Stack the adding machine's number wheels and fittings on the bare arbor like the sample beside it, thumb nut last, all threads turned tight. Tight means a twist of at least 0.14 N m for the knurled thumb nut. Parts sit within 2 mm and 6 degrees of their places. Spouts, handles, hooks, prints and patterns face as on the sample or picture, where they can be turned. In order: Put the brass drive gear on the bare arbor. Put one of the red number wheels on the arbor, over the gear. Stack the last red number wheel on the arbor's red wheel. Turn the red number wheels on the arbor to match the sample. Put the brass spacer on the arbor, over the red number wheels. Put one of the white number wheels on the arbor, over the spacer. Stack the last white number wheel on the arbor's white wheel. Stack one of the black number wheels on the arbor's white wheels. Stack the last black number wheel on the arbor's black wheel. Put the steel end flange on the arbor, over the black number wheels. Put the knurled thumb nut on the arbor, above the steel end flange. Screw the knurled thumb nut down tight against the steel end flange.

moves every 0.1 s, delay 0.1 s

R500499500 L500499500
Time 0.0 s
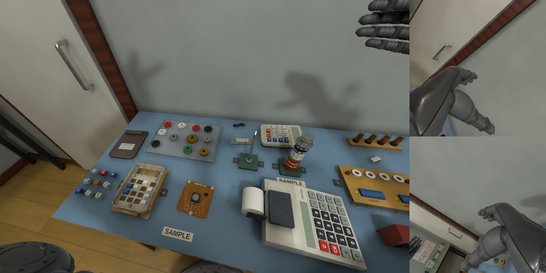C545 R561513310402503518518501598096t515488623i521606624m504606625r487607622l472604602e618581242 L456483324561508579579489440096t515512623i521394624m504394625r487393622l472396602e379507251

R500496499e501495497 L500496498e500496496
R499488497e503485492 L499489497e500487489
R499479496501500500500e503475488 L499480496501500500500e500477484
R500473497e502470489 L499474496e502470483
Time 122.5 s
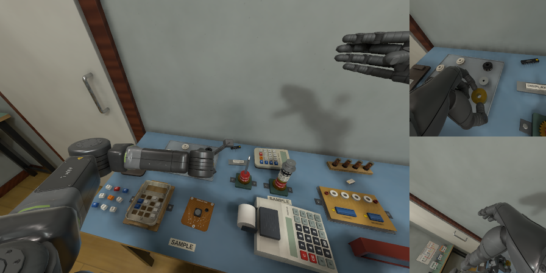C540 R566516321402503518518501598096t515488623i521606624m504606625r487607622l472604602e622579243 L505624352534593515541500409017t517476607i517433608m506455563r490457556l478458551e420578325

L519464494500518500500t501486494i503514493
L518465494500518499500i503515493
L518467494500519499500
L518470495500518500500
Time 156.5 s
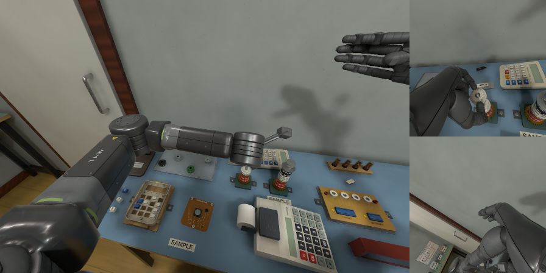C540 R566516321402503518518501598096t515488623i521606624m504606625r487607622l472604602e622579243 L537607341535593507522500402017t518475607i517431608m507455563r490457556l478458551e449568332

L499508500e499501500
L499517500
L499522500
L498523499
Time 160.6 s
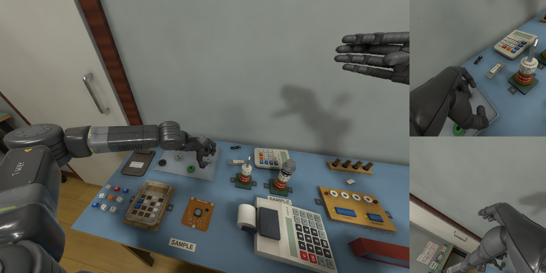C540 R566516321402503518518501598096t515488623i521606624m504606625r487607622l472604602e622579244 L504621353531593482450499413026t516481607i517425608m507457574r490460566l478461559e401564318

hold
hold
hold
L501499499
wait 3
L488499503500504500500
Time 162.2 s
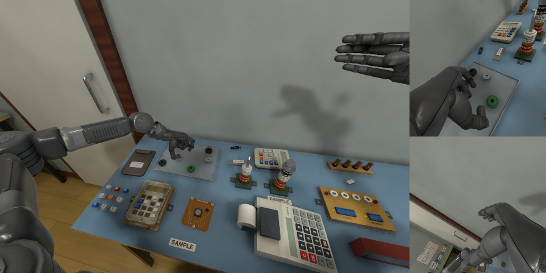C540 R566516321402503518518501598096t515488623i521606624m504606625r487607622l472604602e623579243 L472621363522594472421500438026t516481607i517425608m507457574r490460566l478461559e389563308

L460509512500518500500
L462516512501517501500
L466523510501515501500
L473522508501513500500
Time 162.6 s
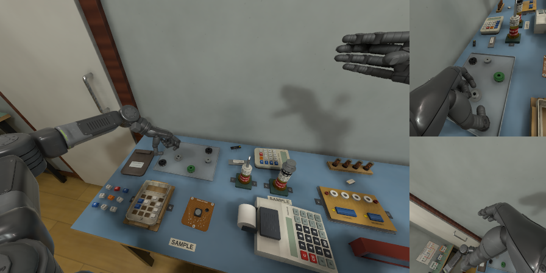C540 R566516321402503518518501598096t515488623i521606624m504606625r487607622l472604602e623579243 L455627369514594468409500459026t516481607i517425608m507457574r490460566l478461559e392566311

L482517505501509500500
L491509502501505501500
L497502499500502501500
hold
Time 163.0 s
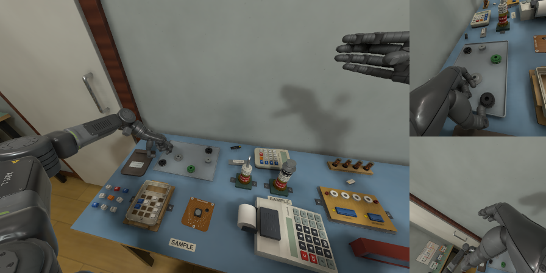C540 R566516321402503518518501598096t515488623i521606624m504606625r487607622l472604602e623579243 L448633371510594467405500470026t516481607i517425608m507457574r490460566l478461559e395569313

L501498499
hold
hold
L501504495
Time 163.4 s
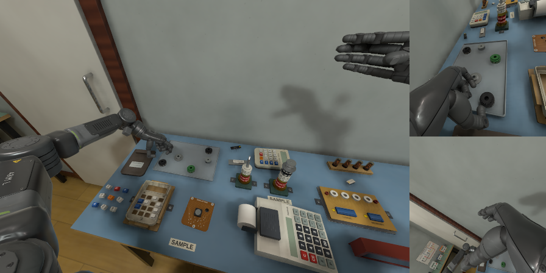C540 R566516321402503518518501598096t515488623i521606624m504606625r487607622l472604602e623579243 L448633371510594467404500470026t516481607i517425608m507457574r490460566l478461559e395569313

L503509490
L503512489
L502511492
L501510496
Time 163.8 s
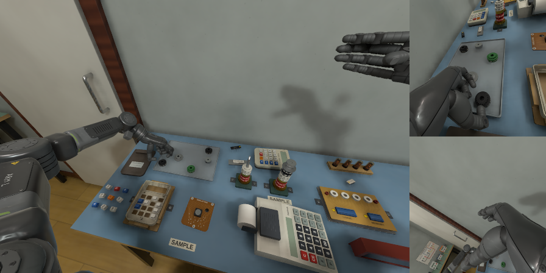C540 R566516321402503518518501598096t515488623i521606624m504606625r487607622l472604602e623579243 L449638368510594467405500470026t516481607i517425608m507457574r490460566l478461559e394570311

L501509498
L501505499
hold
hold
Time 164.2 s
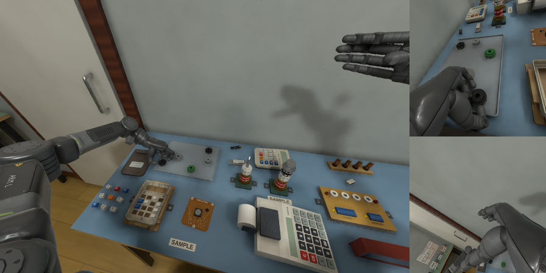C540 R566516321402503518518501598096t515488623i521606624m504606625r487607622l472604602e623579243 L449641368510594467404500470026t516481607i517425608m507457574r490460566l478461559e395571312

Lt500497500i500503500
Lt501492500i501509500
Li500504500
Lt500497498i500503498m500500499r500500499
Lt500494497i501507496m500500497r500500497l501499498
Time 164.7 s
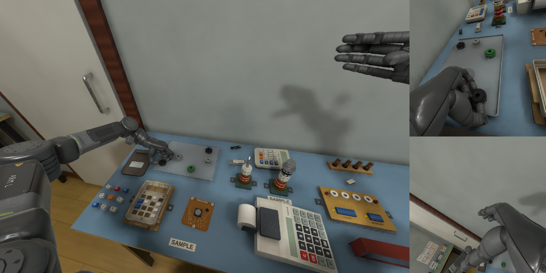C540 R566516321402503518518501598096t515488623i521606624m504606625r487607622l472604602e623579243 L449641368510594467405500470017t517475607i517430608m507457574r490460566l478461559e395571311

Lt500493497i501509496
Li501508497m500500497r500500497l501500497
Lt501489497i502511497m500500497r500500497l500500498
Lt500492498i501508498m500500497r500500497l500500498
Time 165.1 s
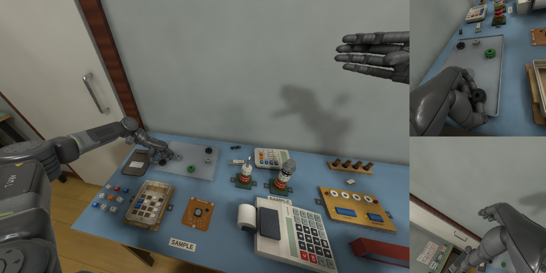C540 R566516321402503518518501598096t515488623i521606624m504606625r487607622l472604602e623579243 L449641368510594467405500470017t517475606i517431607m507457570r490460562l479460556e395571312

Lt500494498i501506498m500500497r500500497l500500498
Lm500500497r500499497l500499498
Lm500500497l500499498
Lm500500497r500499498l500499498
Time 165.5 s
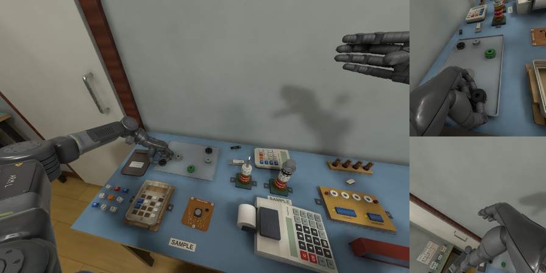C540 R566516321402503518518501598096t515488623i521606624m504606625r487607622l472604602e623579243 L449641368510594467405500470016t517475606i517431608m507457566r490460559l479460554e395571312

hold
hold
L501492498500499500500m500499499r499499499l500499499
L503484498500498500500
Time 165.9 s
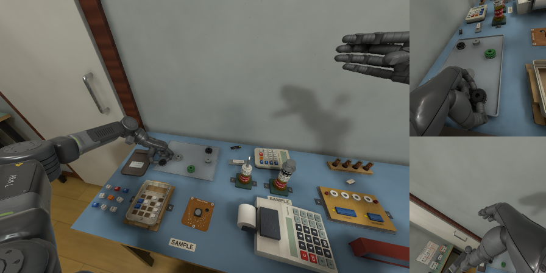C540 R566516321402503518518501598096t515488623i521606624m504606625r487607622l472604602e623579243 L449640367510594467405500470017t517475606i517431608m507456564r490459557l478459552e394571311

L508479497501493500500e490487494
L514479495501488500500m500499499r500498499
L518478492500484500500
L521476491500482500500
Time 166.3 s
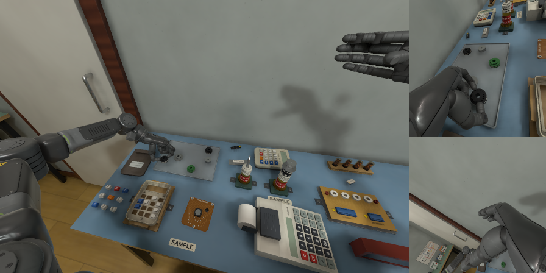C540 R566516321402503518518501598096t515488623i521606624m504606625r487607622l472604602e623579243 L456630365516594470412499452017t517475606i517431608m507455562r490457556l478458551e389566307

L522475491500481500500
L522475491500481499500t500493498i501507498
L522475491500481499500t500492497i501508497
L522475491500481500500t500490497i501510496
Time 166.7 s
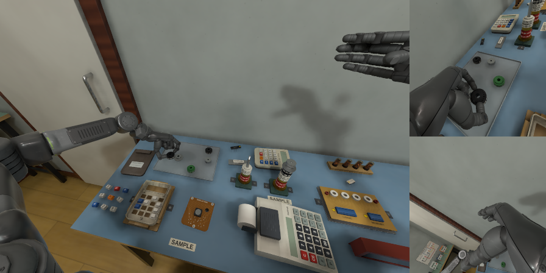C540 R566516321402503518518501598096t515488623i521606624m504606625r487607622l472604602e623579244 L464622363523594475426500433017t517475607i517431608m507455562r490457556l478458551e384561302

L522475491500481500500t500489496i502511495
L522475491499481500500t500487495i502512494
L522476491499481500500t501486495i503513494
L522476491500481500500
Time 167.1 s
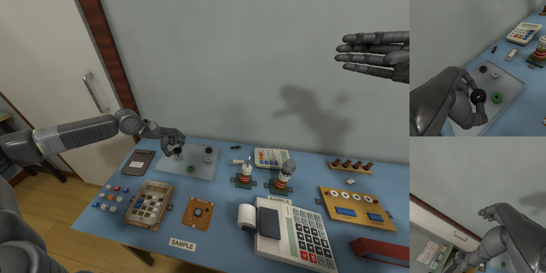C540 R566516321402503518518501598096t515488623i521606624m504606625r487607622l472604602e623579244 L473612359529594481447500415017t517475607i517431608m507455562r490457556l478458551e383558302

L523477491500480500500t501485494i502515494
L523479491500480500500
L525481491500481500500e514495517
L525483491500481500500e519494521
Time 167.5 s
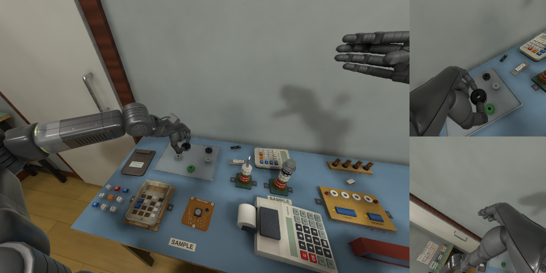C540 R566516321402503518518501598096t515488623i521606624m504606625r487607622l472604602e623579244 L483603356533594491473500404017t517475607i517431608m507455562r490457556l478458551e387557307

L526486490500481499500e525495524
L527488489500481499500
L529490489500481500500
L530492489500481500500
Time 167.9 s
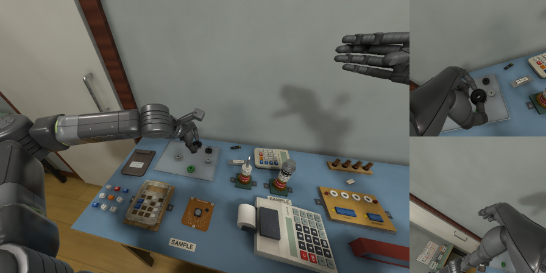C540 R566516321402503518518501598096t515488623i521606624m504606625r487607622l472604602e623579244 L495598352534594500500500400017t517475607i517431608m507455562r490457556l478458551e399555317

L530495489500481500500
L530497488499481500500e552495527
L531499488499481500500
L531499488500481500500
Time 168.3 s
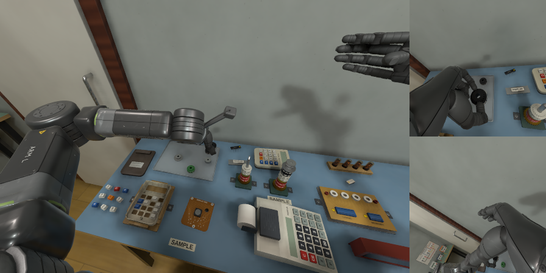C540 R566516321402503518518501598096t515488623i521606624m504606625r487607622l472604602e622579244 L508597348533594509528499404017t517475607i517431608m507455562r490457556l478458551e420554329

L531499488500481500500t500487495i502513494
L531499488500481500500t500489496i502511495e561492510
L531500488500481500500t500487495i502513494e560482505
L531499488500481500500t501486494i503514493e559477500
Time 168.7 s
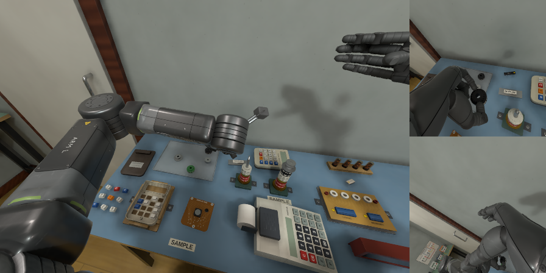C540 R566516321402503518518501598096t515488623i521606624m504606625r487607622l472604602e622579243 L521597343529594518553500415017t517475607i517431608m507455562r490457556l478458551e445551333

L531499488500482500500t501485494i503515493e555479496
L529498490500483500500e550479492
L523498492500486500500e541479490
L515498494500490500500e528484491
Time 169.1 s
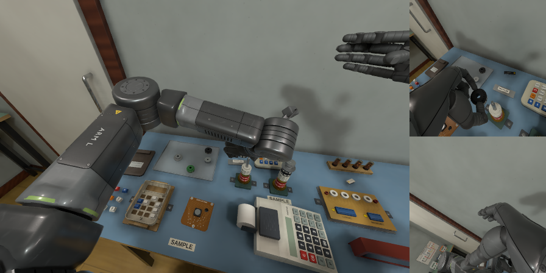C540 R566516321402503518518501598096t515488623i521606624m504606625r487607622l472604602e622579244 L533597339523594525572500431017t517475607i518431608m507455562r490457556l478458551e466541330

L507499496500494500500e517492494
Lt500489496i501511495
Lt500493497i501507497l500500499
hold
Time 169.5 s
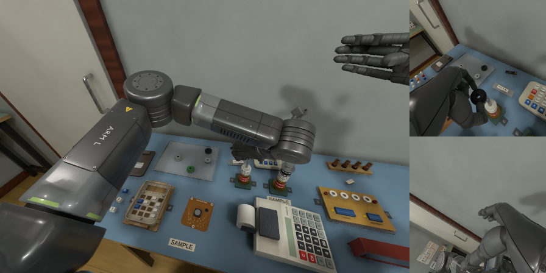C540 R566517321402503518518501598096t515488623i521606624m504606625r487607622l472604602e622579244 L535597339522594526576500435017t517475607i517431608m507455562r490457556l478458551e470540329

hold
hold
hold
L498499500
hold
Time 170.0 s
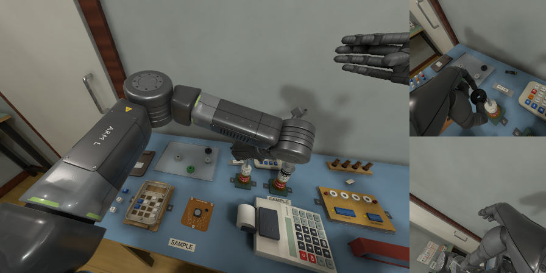C540 R566517321402503518518501598096t515488623i521606624m504606625r487607622l472604602e622579244 L535597339522594526576500435017t517475607i517431608m507455562r490457556l478458550e470540329

hold
hold
L503502505500498499500
L506506510500497499500
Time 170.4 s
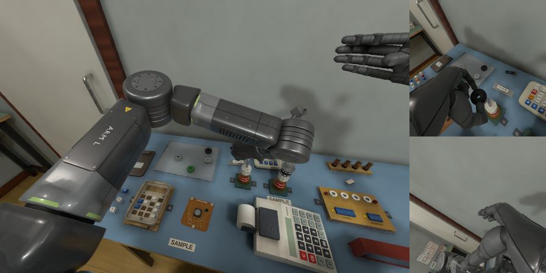C540 R566517321402503518518501598096t515488623i521606624m504606625r487607622l472604602e622579244 L536598340522594526576500436017t517475607i517431608m507455562r490457556l478458550e470540329

L504509508500498500500
L501509503
L499510500
L498511499
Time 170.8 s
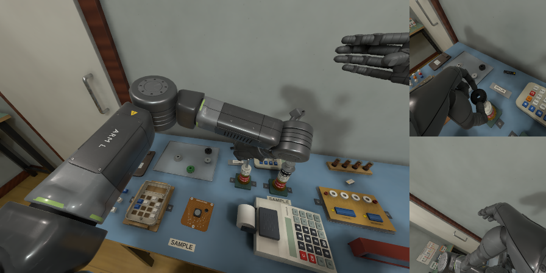C540 R566517321402503518518501598096t515488623i521606624m504606625r487607622l472604602e622579243 L537602342522594526578500437017t517475607i517431608m507455562r490457556l478458550e472543329

L499512499
L499512499
L499507499
hold
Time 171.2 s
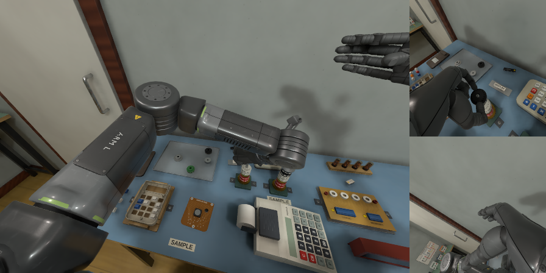C540 R566517321402503518518501598096t515488623i521606624m504606625r487607622l472604602e622579243 L537607342522594526578500437017t517475607i517431608m507455562r490457556l478458550e472546329

hold
L498510499
L498520500e504509500
L499522500
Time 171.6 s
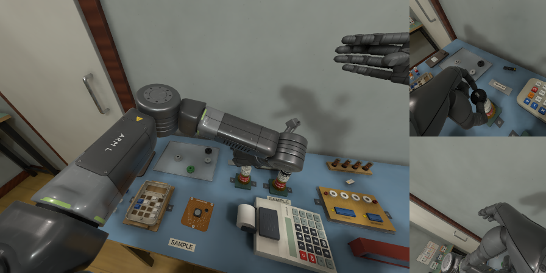C540 R566516321402503518518501598096t515488623i521606624m504606625r487607622l472604602e622579244 L537611342522594526578500437017t517475607i518432608m507455562r490457556l478458550e473548329

L499517500
L499509499
Lt500495499i500505498
Lt500498499i500502499
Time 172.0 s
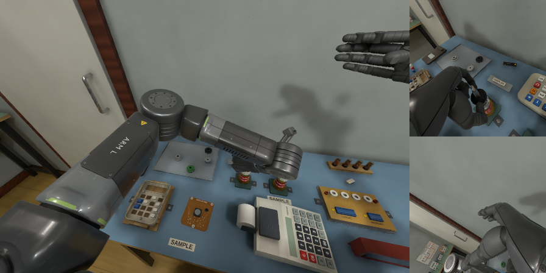C540 R566516321402503518518501598096t515488623i521606624m504606625r487607622l472604602e622579244 L537616342522594527578500437017t517475607i517432608m507455562r490457556l478458550e474550329

Lt500501500i500499500
Lt500502500
Lt500503500i500498500
L498499500t500503500i500497500
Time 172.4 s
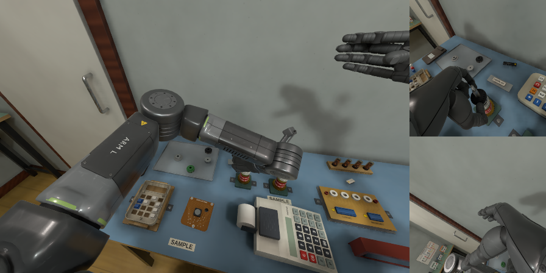C540 R566516321402503518518501598096t515488623i521606624m504606625r487607622l472604602e622579244 L537616342522594526578500437020t517477607i517430608m507455562r490457556l478458550e474551329

Lt499504500i499495500m500501505r500501502l500501501
Lm500501506r500502506l501502505
Lt500501500m500500506r500501504l501503505
Lm500500506r500502506l501501505
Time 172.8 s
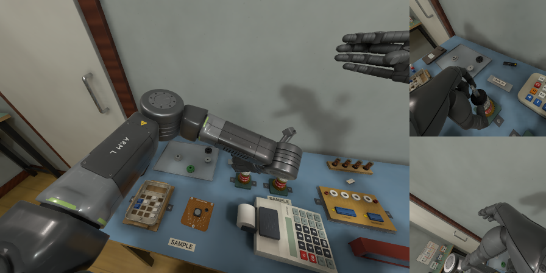C540 R566516321402503518518501598096t515488623i521606624m504606625r487607622l472604602e622579244 L537616342522594526578500437025t516481607i516426608m507456568r490458560l478460555e473551329

Lm500501505l500500503
Lm500501504r500502503l500499503
Lr500500502l500500502
Lr500500502
hold
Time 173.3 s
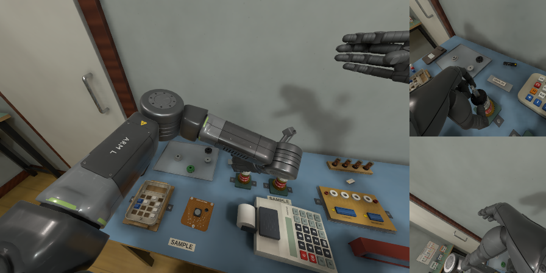C540 R566516321402503518518501598096t515488623i521606624m504606625r487607622l472604602e622579244 L537616342522594526578500437024t517480607i516426608m507457574r490460566l478460559e473551329

L498498498l501500501
L494491493
L488484489
L483485497500505500500
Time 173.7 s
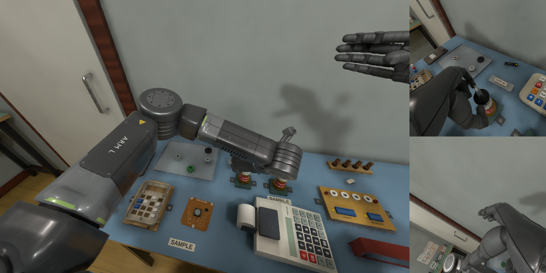C540 R566516321402503518518501598096t515488623i521606624m504606625r487607622l472604602e622579243 L534613339522594526578500437024t517480607i516426608m507457574r490460566l479460560e471549329

L480490509500511500500t500501500
L478495521500516500500e463489506
L477497527500518499500e456489505
L477499529500519499500e453493503
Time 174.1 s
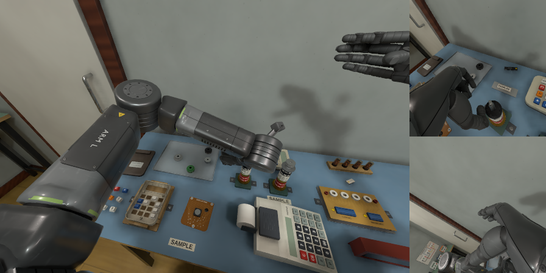C540 R566516321402503518518501598096t515488623i521606624m504606625r487607622l472604602e622579244 L527610347527594521563500422025t517481607i516426608m507457574r490460566l479460560e456544332

L478499529501519499500e452497501
L479500528501519499500e455499498
L478502528500519499500e455499495
L479503528500519500500e458503494
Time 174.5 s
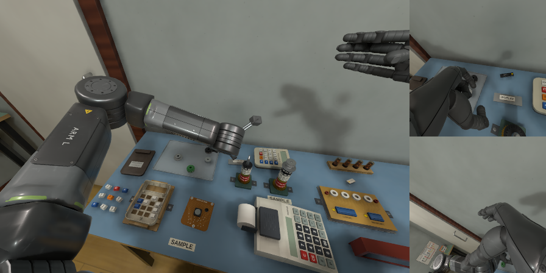C540 R566517321402503518518501598096t515488623i521606624m504606625r487607622l472604602e622580243 L517612361533593512536499407025t517481607i516426608m507457574r490460566l479460560e437545332

L480507526501519500500e461505493
L480511526501519499500e465507492
L482510526501519499500
L482515524500518499500
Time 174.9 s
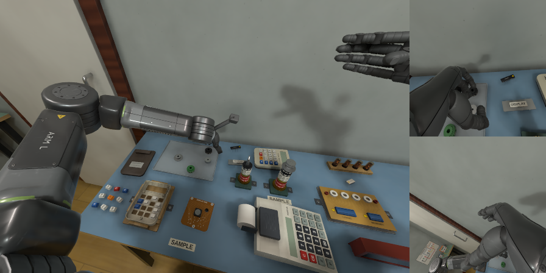C540 R566516321402503518518501598096t515488623i521606624m504606625r487607622l472604602e622579243 L510616371536593503508500400025t517481607i516426608m507457574r490460566l479460560e422546329

L483519523500518499500
L484522522500519499500
L485523521500519499500
L485523520500519499500
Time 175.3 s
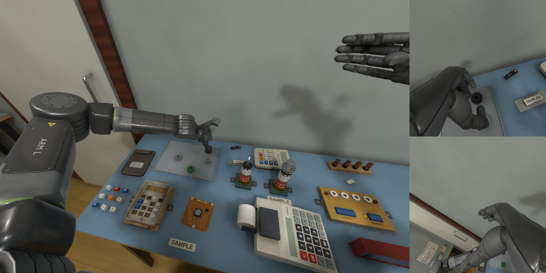C540 R566516321402503518518501598096t515488623i521606624m504606625r487607622l472604602e622579243 L504625380536593493484499401025t517481607i516426608m507457574r490460566l479460560e416550327

L487522519500518499500
L490517516501514499500e504508502
L493511512501510500500e502511501
L495505505501506500500e501508501
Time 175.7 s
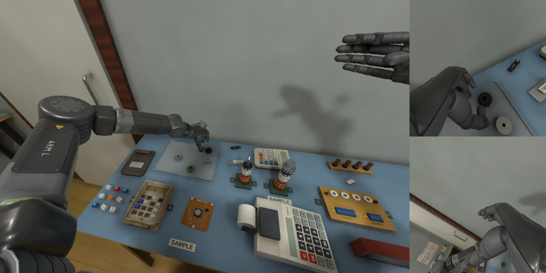C540 R566516321402503518518501598096t515488623i521606624m504606625r487607622l472604602e622579243 L500633386535593486464499407025t517481607i516426608m507457574r490460566l479460560e417553327

hold
hold
hold
hold
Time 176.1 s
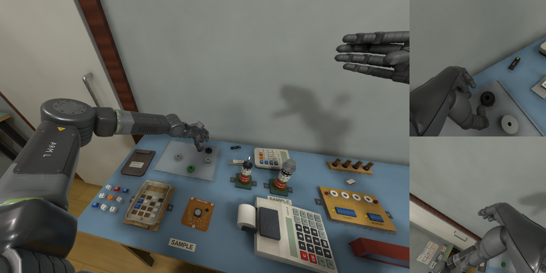C540 R566516321402503518518501598096t515488623i521606624m504606625r487607622l472604602e622579243 L499633387535593486462500407025t517481607i516426608m507457574r490460566l479460560e417554327

hold
L501499499
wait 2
L500499498
hold
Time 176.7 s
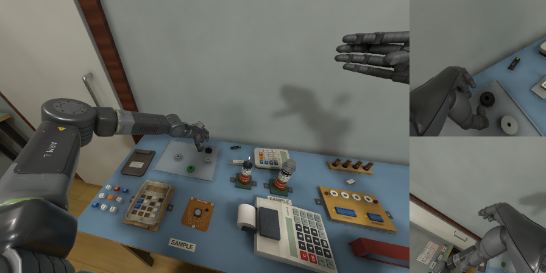C540 R566516321402503518518501598096t515488623i521606624m504606625r487607622l472604602e622579243 L499633387535593486462500407025t517481607i516426608m507457574r490460566l479460560e418554327

hold
L505504497
L509509496
L509512495
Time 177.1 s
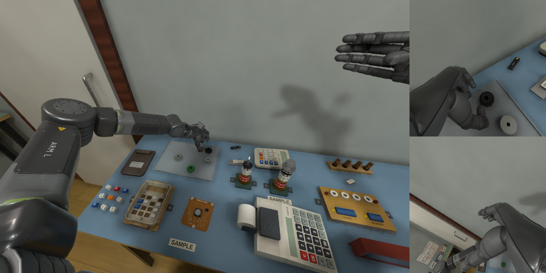C540 R566516321402503518518501598096t515488623i521606624m504606625r487607622l472604602e623579243 L501635386535593486462500408025t517481607i516426608m507457574r490460566l479460560e419555328

L507511496
L503510498
L501509499
L500505499
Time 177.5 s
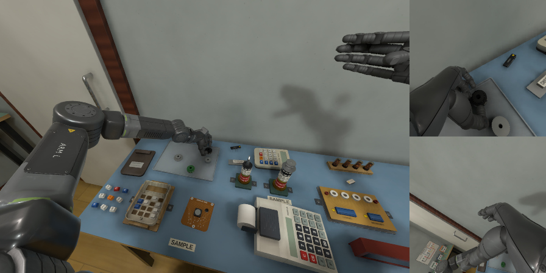C540 R566516321402503518518501598096t515488623i521606624m504606625r487607622l472604602e622579243 L503640385535593486462500407025t517481607i516426608m507457574r490460566l479460560e421557329

hold
hold
Lt500497500i500503500
Lt501492500i501509500
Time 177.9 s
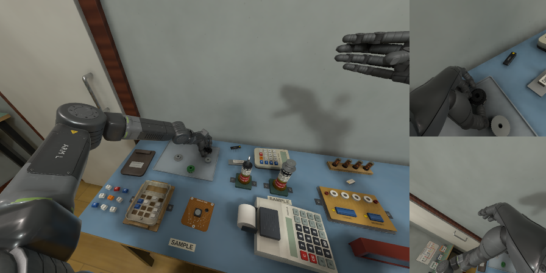C540 R566516321402503518518501598096t515488623i521606624m504606625r487607622l472604602e622579243 L503641385535593486462500408024t517481607i516426608m507457574r490460566l479460560e422558329

Li501504499
Lt500497499i501503498m500500499r500500499l500500499
Lm500500498r500499498l500500498
Lt499498499i500504499m500500497r500500497l500500498
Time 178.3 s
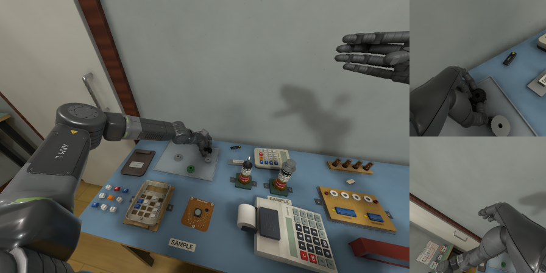C540 R566516321402503518518501598096t515488623i521606624m504606625r487607622l472604602e622579243 L503641385535593486462500407018t517476606i517430607m507457573r490460565l479460559e422558329

Lt500496499i500505499m500500497r500500497l500500498
Lt501494499i501506499m500500497l500500498
Lt501493498i501507498r500499498l500500498
Lt500492497m500500497r500499498l500499498
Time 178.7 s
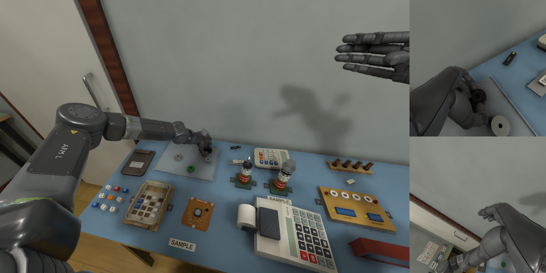C540 R566516321402503518518501598096t515488623i521606624m504606625r487607622l472604602e622579243 L503641385535593486462500407018t517477607i517431607m507457569r490460562l478460556e422558329

Lt500493497m500500497r500500497l501499498
Lm500500497r500500497l501499498
Lm500500497l500499498
L500498499r500499498l500500498
